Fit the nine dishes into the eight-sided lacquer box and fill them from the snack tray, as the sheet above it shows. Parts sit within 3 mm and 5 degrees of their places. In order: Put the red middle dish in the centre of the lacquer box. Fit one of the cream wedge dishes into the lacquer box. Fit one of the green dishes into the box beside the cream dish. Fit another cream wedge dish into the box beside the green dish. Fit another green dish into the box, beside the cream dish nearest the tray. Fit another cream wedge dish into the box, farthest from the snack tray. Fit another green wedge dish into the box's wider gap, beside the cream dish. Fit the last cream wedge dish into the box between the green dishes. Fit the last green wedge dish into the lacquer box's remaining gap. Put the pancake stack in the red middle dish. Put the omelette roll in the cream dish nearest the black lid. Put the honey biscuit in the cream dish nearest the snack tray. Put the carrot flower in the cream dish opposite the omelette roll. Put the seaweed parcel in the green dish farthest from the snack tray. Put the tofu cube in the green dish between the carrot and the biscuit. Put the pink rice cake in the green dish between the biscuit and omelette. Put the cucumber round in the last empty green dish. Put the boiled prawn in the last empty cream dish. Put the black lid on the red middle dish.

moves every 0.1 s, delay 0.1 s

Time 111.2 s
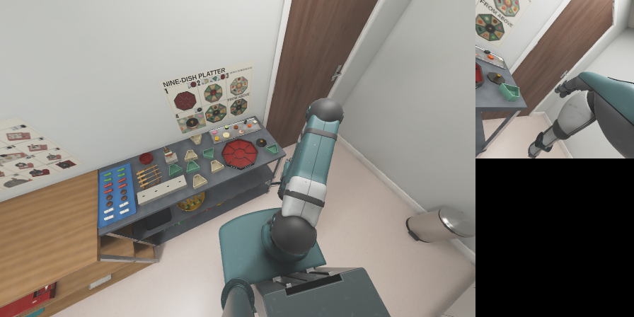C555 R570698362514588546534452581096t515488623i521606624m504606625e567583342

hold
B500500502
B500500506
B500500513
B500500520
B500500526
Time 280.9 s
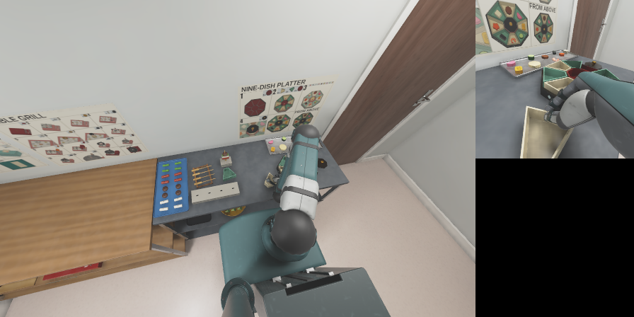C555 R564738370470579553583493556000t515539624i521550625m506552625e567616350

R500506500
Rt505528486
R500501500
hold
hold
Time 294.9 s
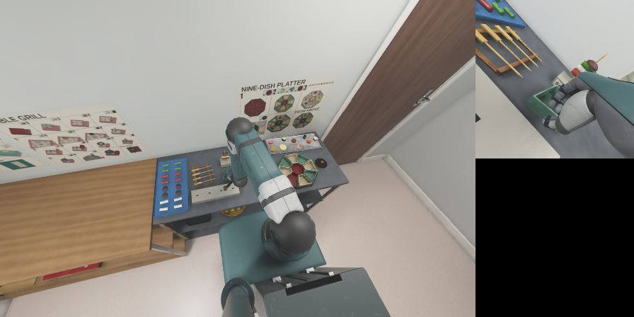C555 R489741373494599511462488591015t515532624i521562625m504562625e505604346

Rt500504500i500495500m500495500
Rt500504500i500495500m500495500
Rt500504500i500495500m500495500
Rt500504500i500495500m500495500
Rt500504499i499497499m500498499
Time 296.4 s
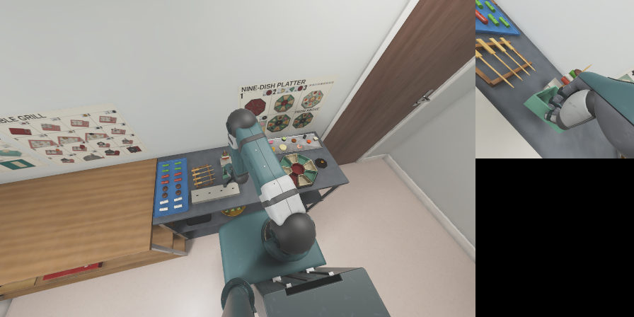C555 R490729373493599511463488592000t516540623i522552625m505553625e507592344

R554493494500514501500
R562501493500516501500
R564502493501517500500
R564502492501517500500
R565503492501517499500
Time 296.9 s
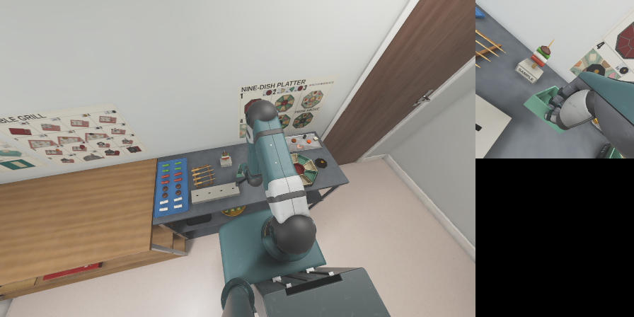C555 R519724369494599513489486598000t516540623i522552625m505553625e529589349

R565503493501517499500
R565502494501517499500
R565502494501518498500
R565502494501517498500
R565502495500517498500
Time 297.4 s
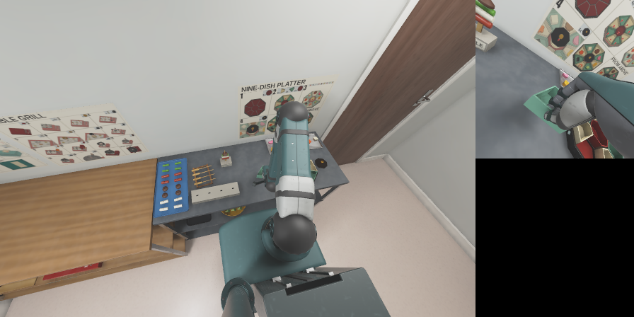C555 R548725366499599515516485598000t516540623i522552625m505553625e550591350

R565502495500517499500
R563502495501517499500
R560502495501516499500
R551501496501513499500
R540501496500510499500
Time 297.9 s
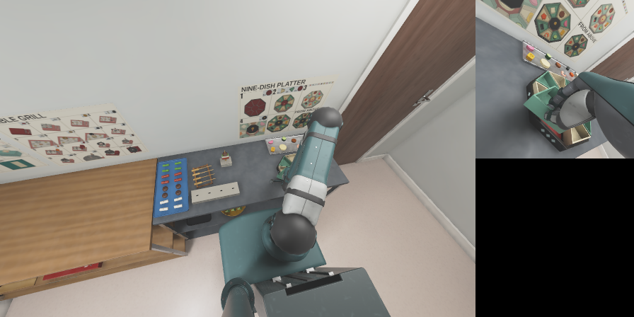C555 R582726364506599516546483587000t516540623i522552625m505553625e577592341

R523501497
R509500499500502499500
hold
hold
hold
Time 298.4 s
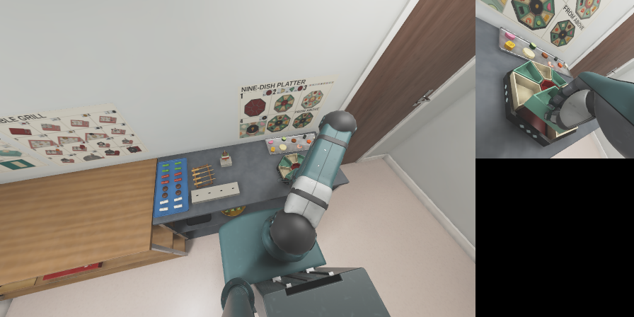C555 R590726363507599515552483584000t516540623i522552625m505553625e580592339

hold
R501505500502501500500
R502511500504502499500
R502517500
R500519500
R500518500
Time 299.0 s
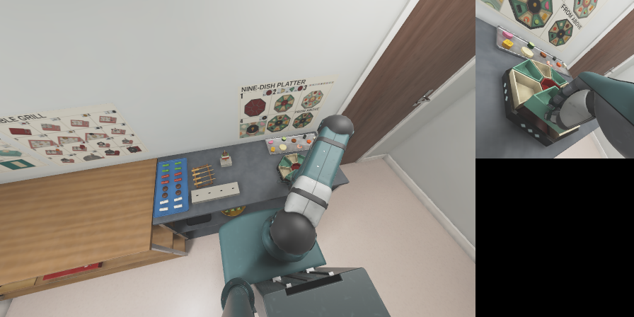C555 R591731363508598519553480582000t516540623i522552625m505553625e582600341

R500514500
R500508499
hold
R500500500
hold
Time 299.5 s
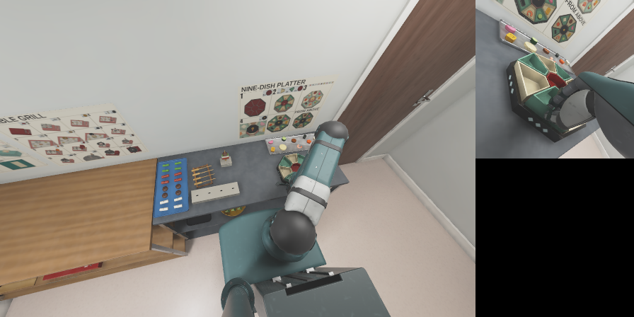C555 R591736363508598519553480582000t516540623i522552625m505553625e582604341

hold
R499500500
R498500500500500501500
R498502499
R499505500
R500506500
R500505500
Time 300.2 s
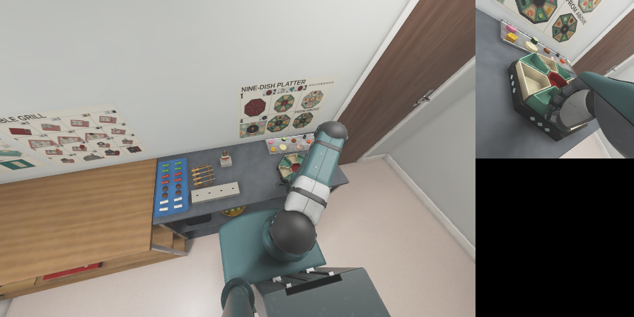C555 R590738363508598519553480582000t516540623i522552625m505553625e582605342

Rt504525488m499490494
R500501500
hold
Rm501491495
Rt503519492i498487494m501494497
Rt501507498i499495498m501498499
Rt500499500i500501500m500501500
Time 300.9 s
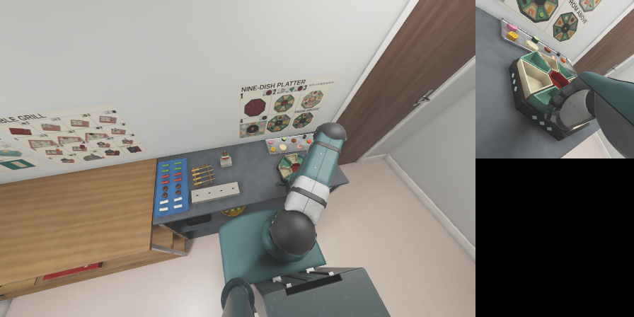C555 R590739363508598519553480582000t516540623i521553625m503553625e582606342

Rt500497500i501503500m500503500
Rt500495500i501504500m499504500
Rt500490501i500510500m500509500
Rt499488502
Rt499487502i499505500m501505500
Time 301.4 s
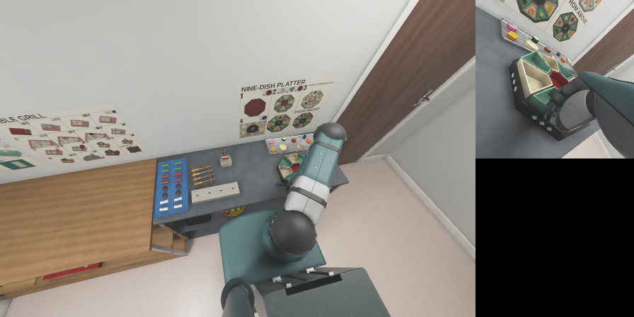C555 R590739363508598519553480582006t516538623i522559626m503559625e582606342

R500499500t499495501i499500500m501501500
R500492500t500501500i500499500
R500484500t500504500
R498475500499499500500
R492470501499497500500
